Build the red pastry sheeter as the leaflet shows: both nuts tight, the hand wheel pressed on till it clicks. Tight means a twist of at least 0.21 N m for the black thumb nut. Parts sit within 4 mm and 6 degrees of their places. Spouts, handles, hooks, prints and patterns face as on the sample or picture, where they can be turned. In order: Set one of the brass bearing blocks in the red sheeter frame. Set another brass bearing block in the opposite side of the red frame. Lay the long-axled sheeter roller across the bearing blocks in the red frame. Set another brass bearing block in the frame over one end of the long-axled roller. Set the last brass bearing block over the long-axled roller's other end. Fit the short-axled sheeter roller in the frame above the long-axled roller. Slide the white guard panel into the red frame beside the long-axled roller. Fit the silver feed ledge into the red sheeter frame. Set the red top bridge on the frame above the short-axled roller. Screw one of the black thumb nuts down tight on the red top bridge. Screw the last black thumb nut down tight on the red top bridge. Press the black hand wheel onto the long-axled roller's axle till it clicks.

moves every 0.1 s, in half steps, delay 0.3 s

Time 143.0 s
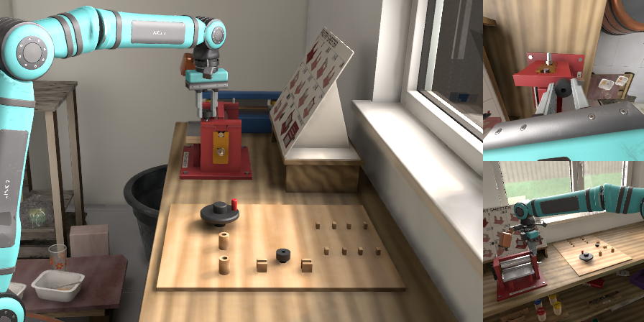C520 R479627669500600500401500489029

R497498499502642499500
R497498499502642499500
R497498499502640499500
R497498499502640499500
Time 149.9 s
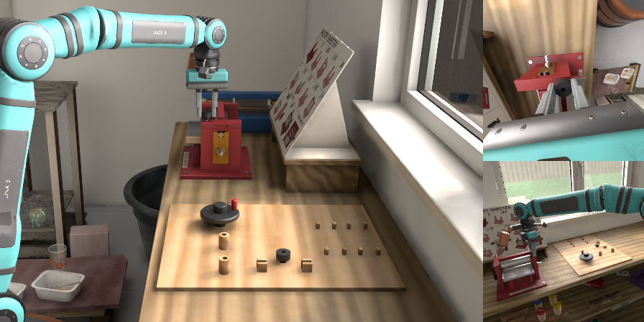C520 R479627669499600500400500503030

R497498499501642497500
R497498499500640500500
R497498499500640500500
R499498498499640498500
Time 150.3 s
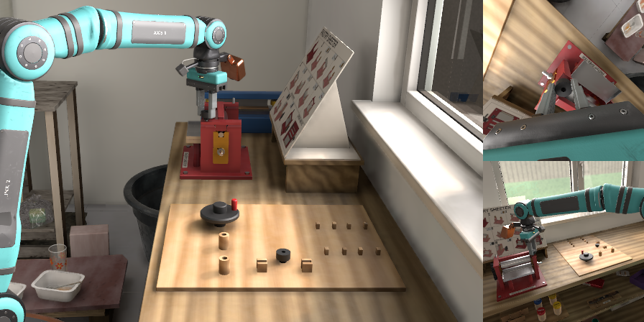C520 R479627669500600500435500576030

R499498498499640498500
R499498498500640500500
R497498499500640500500
R497498499500642500500
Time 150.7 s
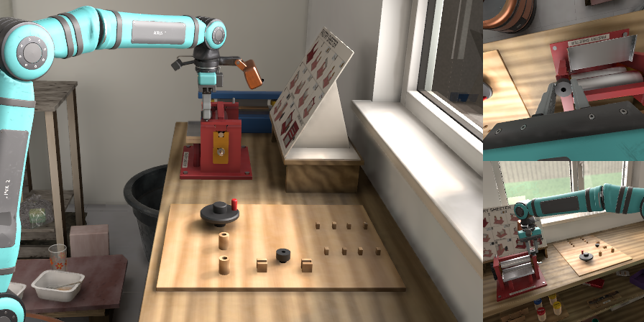C520 R479627669500600500522500598030

R497498499500642500500
R497498499500640500500
R497498499500640500500
R499498498500640500500
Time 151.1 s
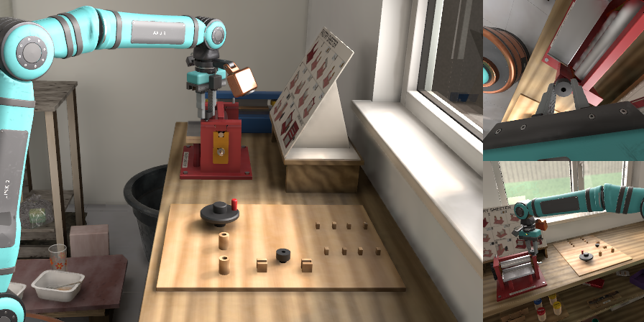C520 R479627669500600500581500559030

R499498498500634500500
R497498499500594500500
R497498499500550500500
hold
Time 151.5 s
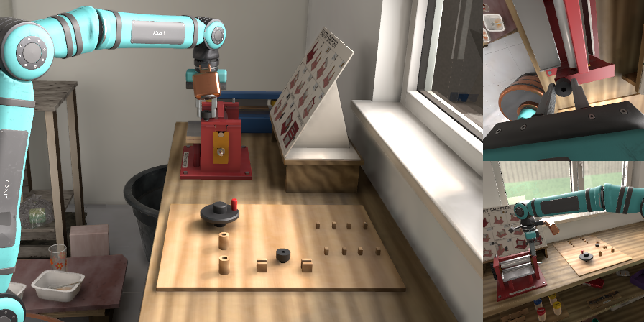C520 R479627669500600500598500480030

hold
hold
hold
R497498499500454500510
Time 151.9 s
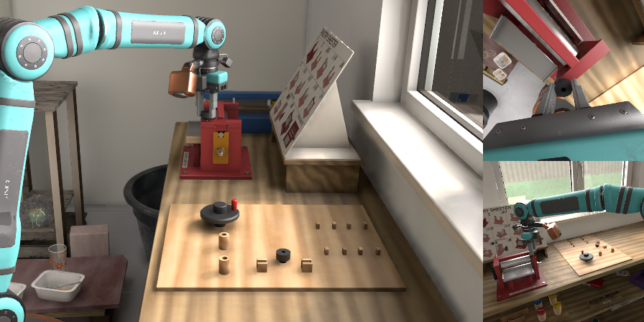C520 R479627669500600500587500451030

R497498499500410500500
R497498499500374500500
R498496497500364500500
R498496497500360500500
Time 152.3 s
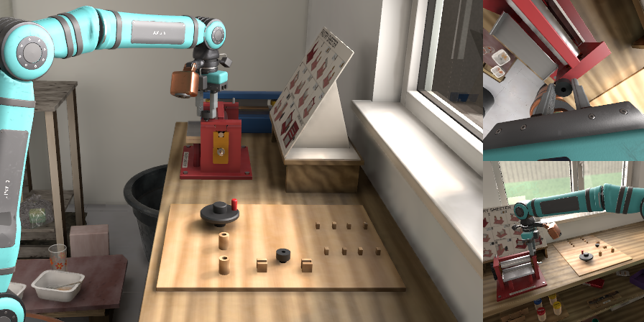C520 R479627669500600500595500470040

R497496499499360498500
R497496499499360498500
R497496499501360497500
R497496499502360499500
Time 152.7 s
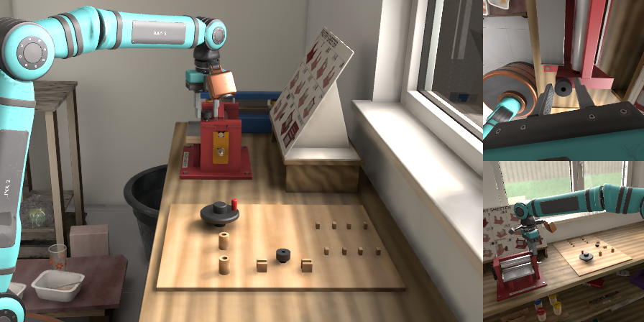C520 R479627669500600500582500557040

R497498499502360499500
R497498499500360500500
R499498498500362500500
R498496497500362500500
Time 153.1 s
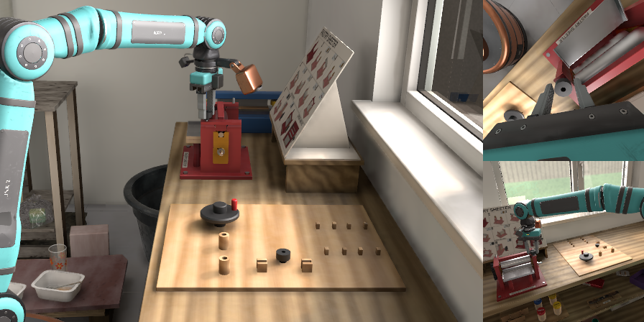C520 R479627669500600500524500597040

R498496497502360499500
R497496499502360499500
R497498499500360500500
R497498499500360500500
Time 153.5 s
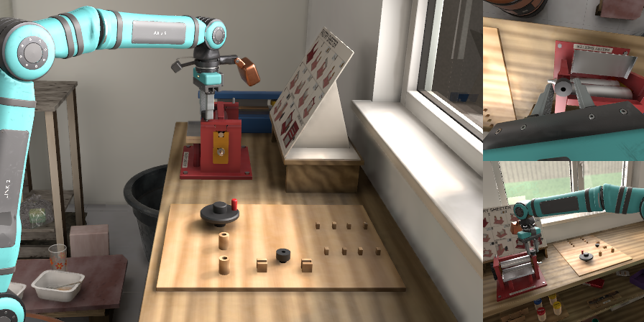C520 R479627669500600500445500584040

R497498499500360500500
R497496499500360500500
R497496499500362500500
R499496498500362500500
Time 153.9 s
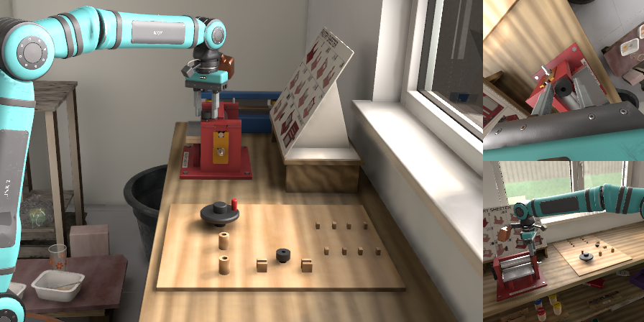C520 R479627669500600500401500516040

R499498498500360500500
R498498497500360500500
R497498499498360501500
R497496499498360501500
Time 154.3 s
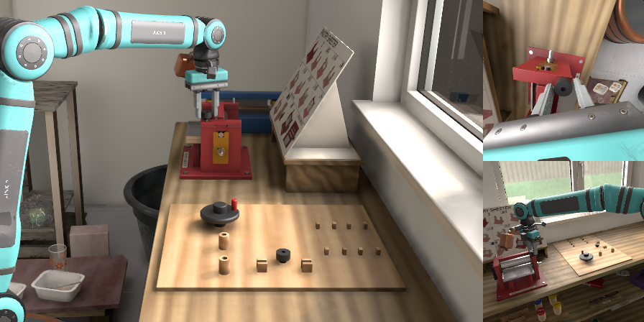C520 R479627669500600500427501431040

R497496499498360501500
R497498499500360500500
R497498499500368500500
R497498499499406498500
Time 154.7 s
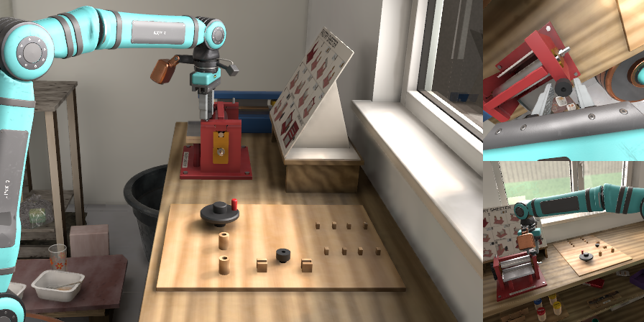C520 R479627669500600500491500400040

hold
hold
hold
R497496499500500500500
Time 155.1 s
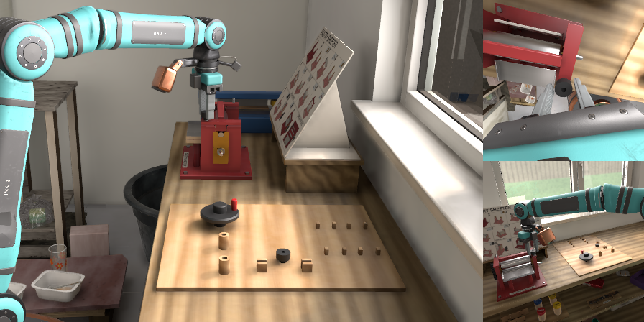C520 R479627669500600500550500414040

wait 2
R498498497500546500461
R498498497500592500500
R497498499500626500500
R497498499500638500500
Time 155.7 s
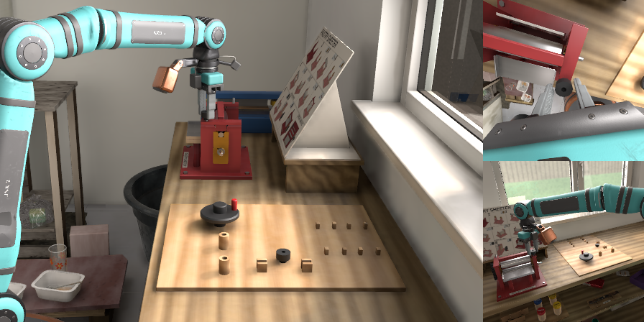C520 R479627669500600500550500413040

R497498499502640499500
R497498499502640499500
R497498499502640499500
R497498499502640499500
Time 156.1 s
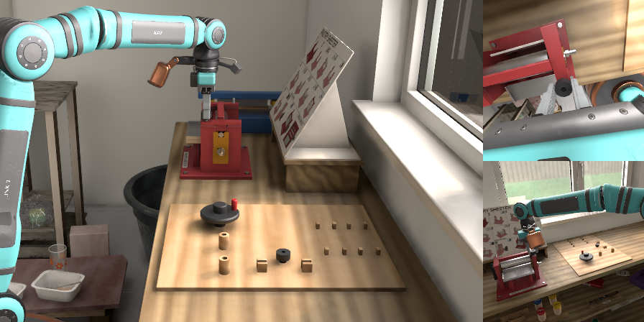C520 R479627669500600500472500404030

R497498499502640499500
R497498499502640499500
R497498499502640499500
R497498499502640499500
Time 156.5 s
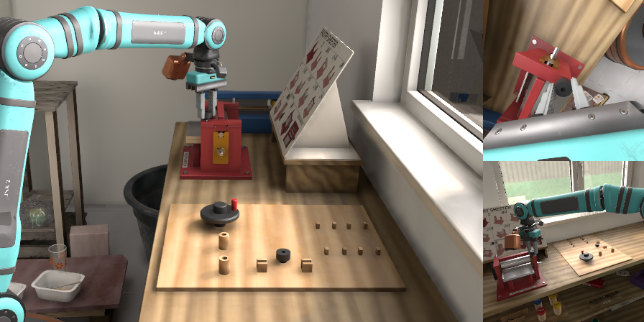C520 R479627669500600500410500456030

R497498499502640499500
R497498499502640499500
R497498499500640500500
R497498499500640500500
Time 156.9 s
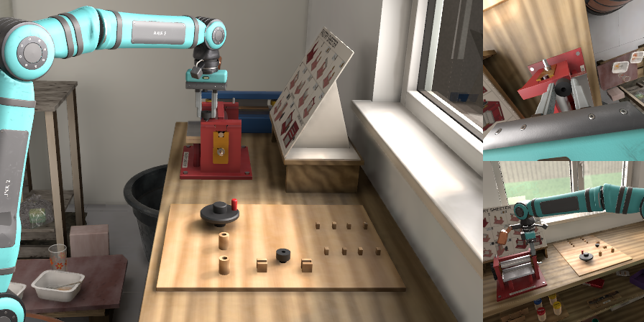C520 R479627669500600500407500536030

R497498499500640500500
R497498499500640500500
R497498499500640500500
R497498499500640500500
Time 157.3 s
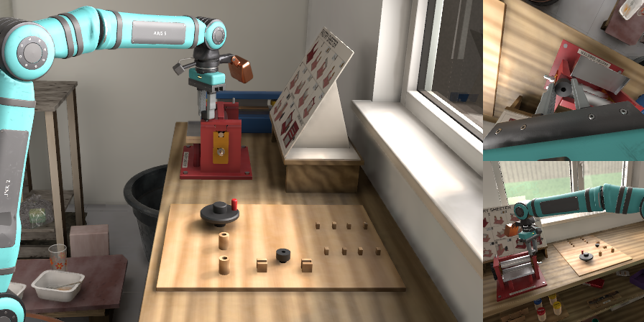C520 R479627669500600500454500589030

R497498499500640500500
R497498499500640500500
R497498499500640500500
R497498499500640500500
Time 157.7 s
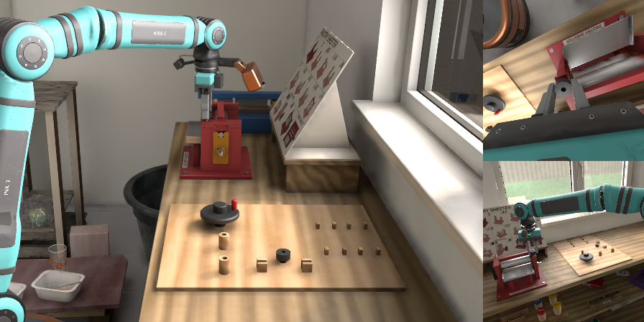C520 R479627669500600500534500594030

R497498499500640500500
R497498499500638500500
R497498499500638500500
R497498499500632500500
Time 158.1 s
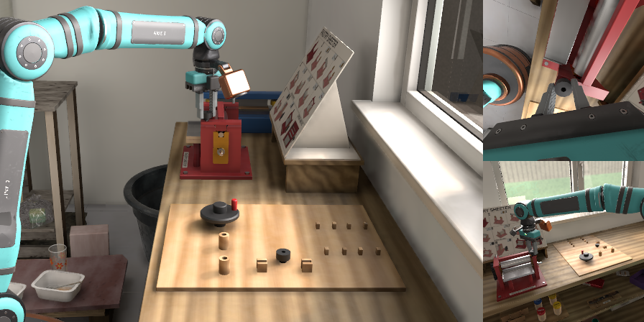C520 R479627669500600500592500539030

R497498499500594500500
R497498499500550500500
hold
hold
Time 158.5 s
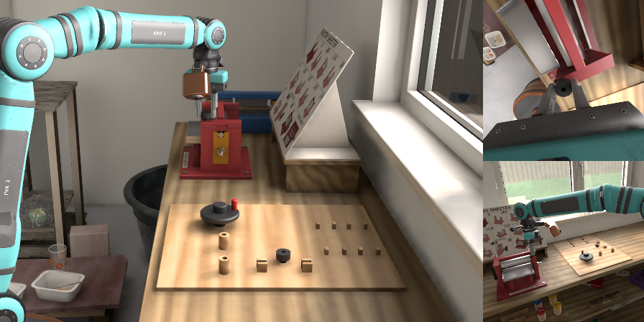C520 R479627669500600500590500457030

hold
hold
R497498499500456500510
R497498499500410500509
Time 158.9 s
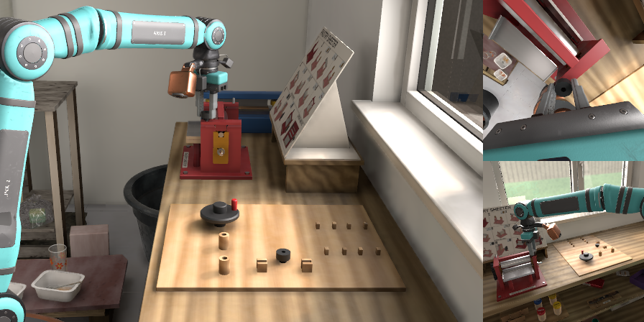C520 R479627669500600500587500450030

R497498499500374500500
R498496497500362500500
R498496497500360500500
R499496498501360497500
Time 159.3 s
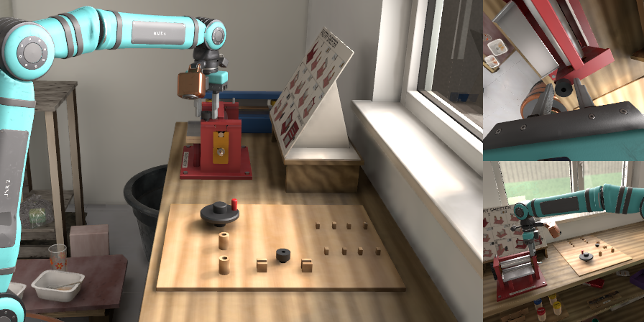C520 R479627669500600500600500498039

R497496499501360497500
R497496499501360497500
R497496499500360500500
R497498499500362500500
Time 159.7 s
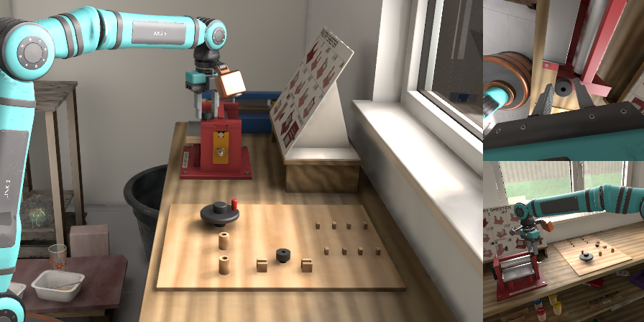C520 R479627669500600500576500565039

R497498499500362500500
R496498498502360499500
R496496498502360499500
R499496498502360499500
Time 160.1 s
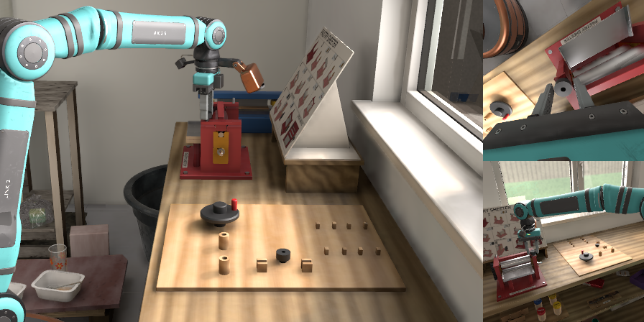C520 R479627669500600500505500600039

R499496498500360500500
R497498499500360500500
R497498499500362500500
R497498499500362500500
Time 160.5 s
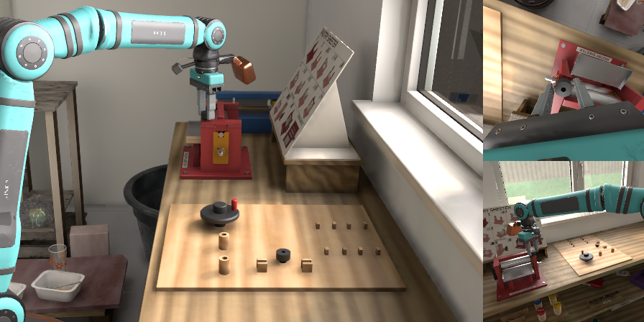C520 R479627669500600500430500571039

R499496498500360500500
R497496499500360500500
R497496499500360500500
R497498499500360500500
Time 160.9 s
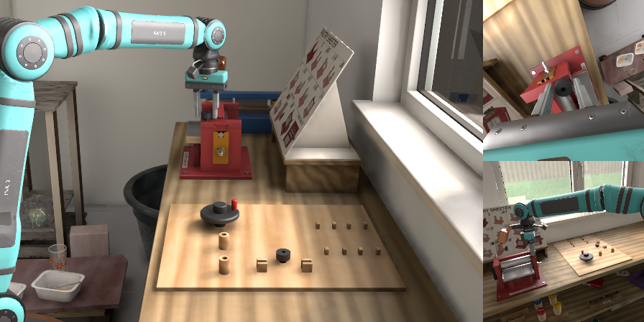C520 R479627669500600500400500497039

R499498498500360500500
R499498498500360500500
R497496499498362501500
R497496499498362501500
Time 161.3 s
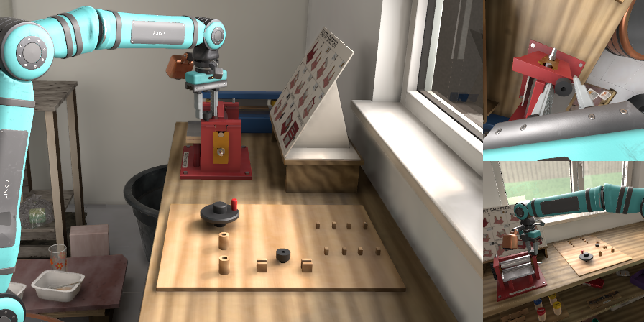C520 R479627669500600500434501424039

R497498499497360499500
R497498499500368500500
R496498498500406500500
R496496498500450500500
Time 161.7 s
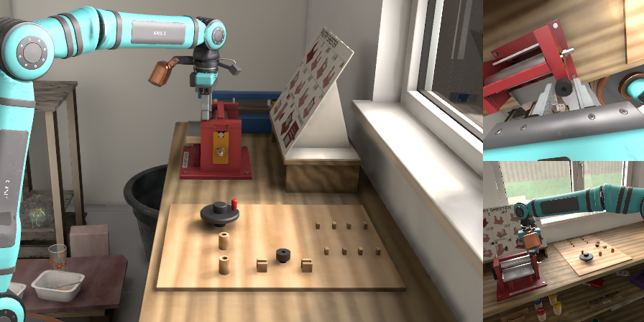C520 R479627669500600500521500402039

hold
hold
hold
hold
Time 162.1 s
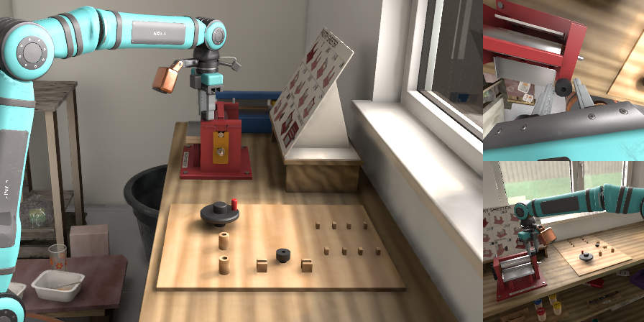C520 R479627669500600500550500413039

R499498498500546500461
R499498498500592500500
R497498499500628500500
R497498499500638500500
R497498499500640500500
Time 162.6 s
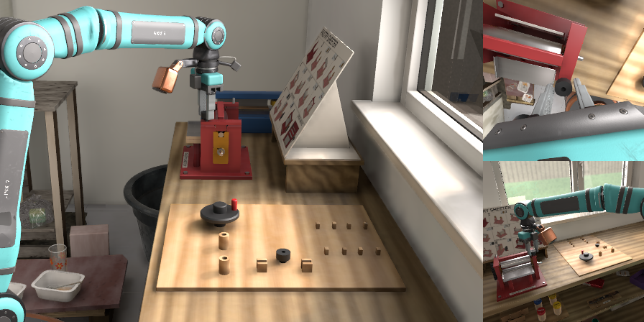C520 R479627669500600500539500408031

R497498499500640500500
R499498498500640500500
R499498498500640500500
R499498498500640500500
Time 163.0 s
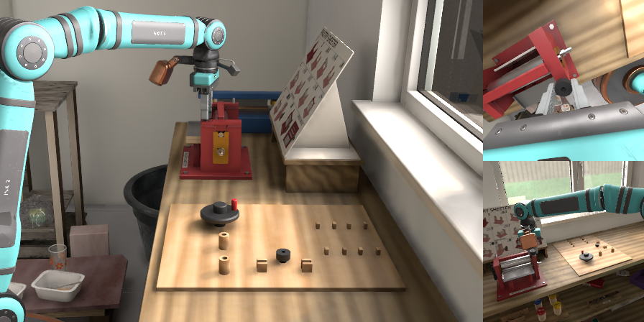C520 R479627669500600500452500412030

R499498498500640500500
R497498499500640500500
R497498499500640500500
R497498499500640500500
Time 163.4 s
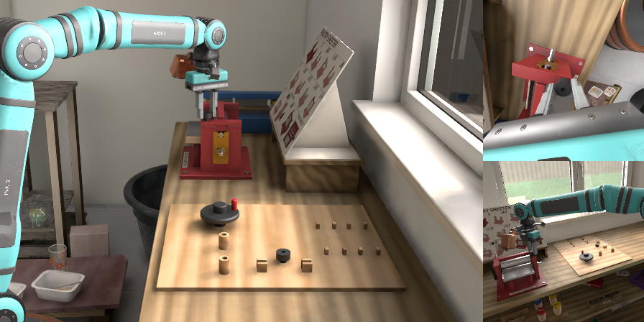C520 R479627669500600500403500476030

R497498499500638500500
R497498499500638500500
R497498499500640500500
R497498499500640500500
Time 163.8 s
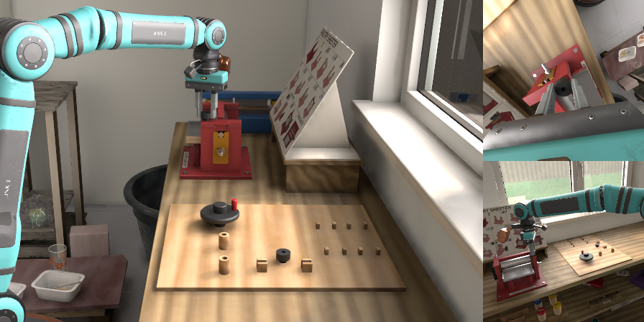C520 R479627669500600500411500546030

R497498499500640500500
R497498499500640500500
R497498499500640500500
R497498499500640500500
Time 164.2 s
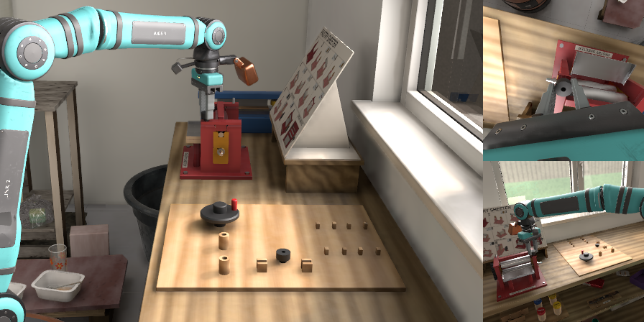C520 R479627669500600500473500596030

R497498499500640500500
R497498499500640500500
R497498499500640500500
R497498499500640500500
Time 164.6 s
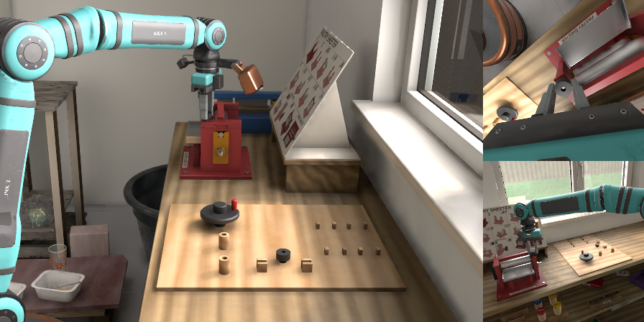C520 R479627669500600500561500579030

R497498499500640500500
R497498499500640500500
R497498499500632500500
R497498499500594500500
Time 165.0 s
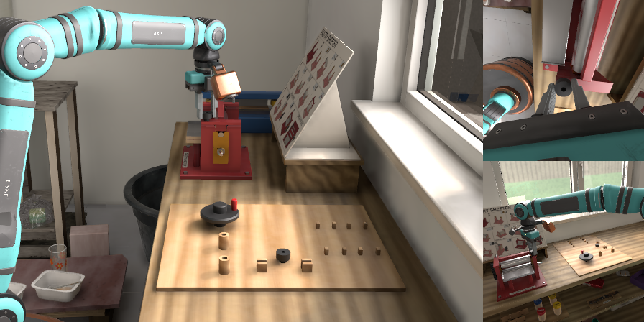C520 R479627669500600500600500509030

hold
hold
R497498499500504500500
hold
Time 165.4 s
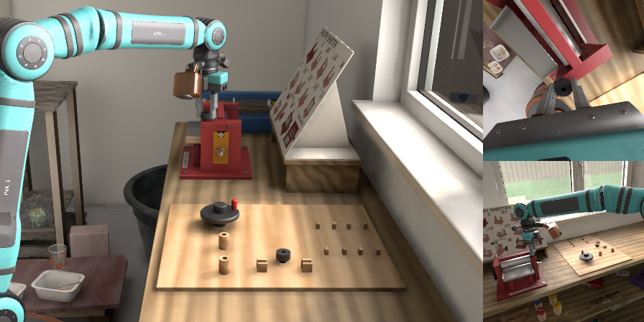C520 R479627669500600500587500451030

hold
hold
R497498499500454500510
R497498499500408500509
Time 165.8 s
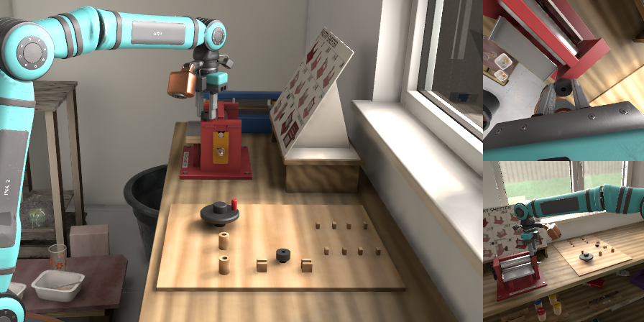C520 R479627669500600500586500449030

R499496498500374500500
R499496498500364500500
R497496499501362497500
R497498499501360497500
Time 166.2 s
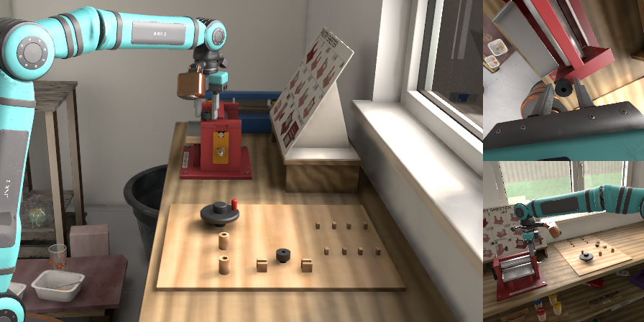C520 R479628669499600500599501488039

R497496499501360497500
R497496499500360500500
R497496499500360500500
R496498498500360500500
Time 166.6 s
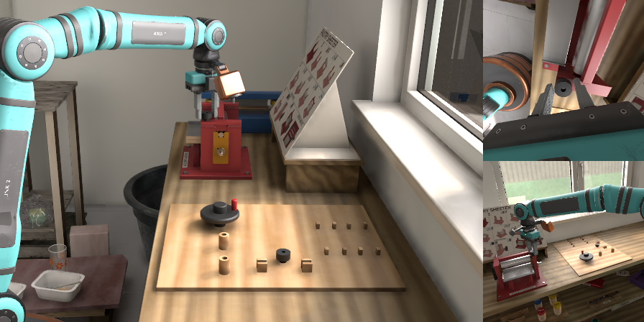C520 R479627669500600500577500564039

R496498498502360499500
R496498498502360499500
R499496498502360499500
R499496498500362500500
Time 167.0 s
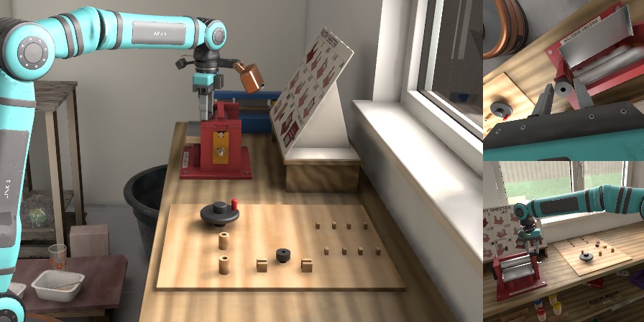C520 R479627669500600500505500600039

R499496498500362500500
R497498499500360500500
R497498499502360499500
R497498499502360499500
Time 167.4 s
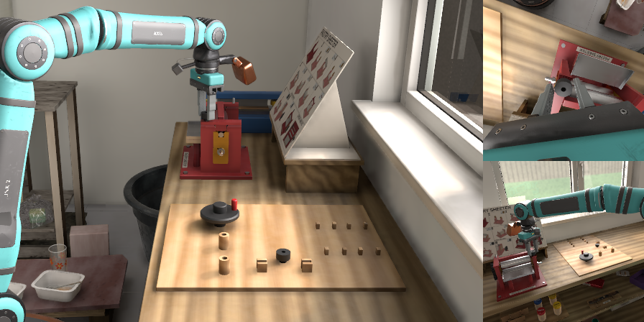C520 R479627669500600500424500564039

R497496499500360500500
R497496499500360500500
R497498499500360500500
R499498498500362500500
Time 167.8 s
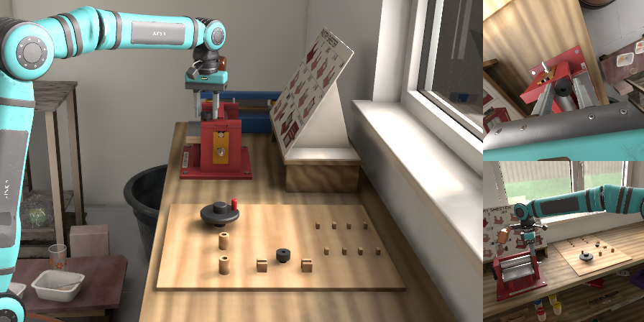C520 R479627669500600500401500487039

R499498498500362500500
R499496498498360501500
R497496499498360501500
R497496499499360498500
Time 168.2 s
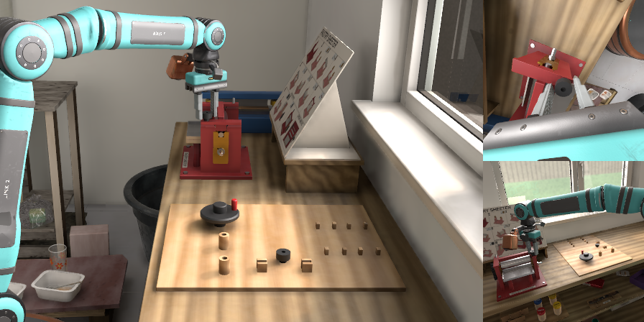C520 R479627669500600501442501419039

R497498499499360498500
R496498498499368498500
R497498499498406501500
hold
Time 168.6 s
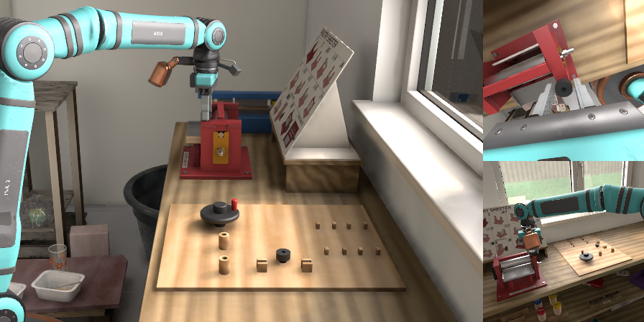C520 R479627669500600500520500402039

R497496499500484500500
hold
hold
hold
